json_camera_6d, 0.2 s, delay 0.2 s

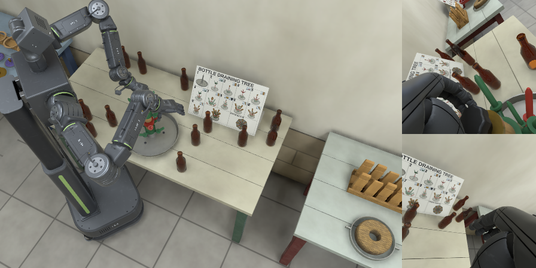R -130 -80 1479, 1 54 84, 88 -40 25, 81, tips 13 -10 103, 18 89 104, 3 90 105, -11 90 102, -24 88 86. L -289 -167 1800, 1 54 84, -99 -11 7, 32, tips 13 -17 104, 20 -61 105, 5 -61 105, -8 -34 49, -18 -33 45. Base. Camera 1727, -1 -54 -84
{"right": {"position": [-0.130, -0.080, 1.479], "rotation": [-0.474, -0.737, 0.482, 0.881, -0.403, 0.249], "gripper": 0.081, "thumb": [0.013, -0.010, 0.103], "index": [0.018, 0.089, 0.104], "middle": [0.003, 0.090, 0.105], "ring": [-0.011, 0.090, 0.102], "little": [-0.024, 0.088, 0.086]}, "left": {"position": [-0.289, -0.167, 1.800], "rotation": [-0.130, 0.838, -0.530, -0.991, -0.107, 0.074], "gripper": 0.032, "thumb": [0.013, -0.017, 0.104], "index": [0.020, -0.061, 0.105], "middle": [0.005, -0.061, 0.105], "ring": [-0.008, -0.034, 0.049], "little": [-0.018, -0.033, 0.045]}, "base": [0.000, 0.000, 0.000]}

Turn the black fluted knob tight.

{"right": {"position": [-0.130, -0.079, 1.479], "rotation": [-0.473, -0.737, 0.483, 0.881, -0.403, 0.248], "gripper": 0.081, "thumb": [0.013, -0.010, 0.103], "index": [0.018, 0.089, 0.104], "middle": [0.003, 0.090, 0.105], "ring": [-0.011, 0.090, 0.102], "little": [-0.024, 0.088, 0.086]}, "left": {"position": [-0.288, -0.167, 1.799], "rotation": [-0.887, 0.394, -0.240, -0.461, -0.741, 0.488], "gripper": 0.017, "thumb": [0.014, -0.038, 0.098], "index": [0.019, -0.049, 0.102], "middle": [0.005, -0.050, 0.102], "ring": [-0.008, -0.035, 0.047], "little": [-0.018, -0.034, 0.044]}, "base": [0.000, 0.000, 0.000]}
